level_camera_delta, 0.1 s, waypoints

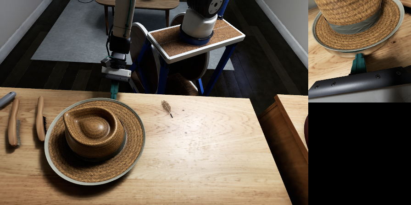R -139 553 403, -12 69 -71, -99 0 17, 0. Camera 599, 5 82 57, 100 -6 0

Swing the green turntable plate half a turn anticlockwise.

R480503500500495500500
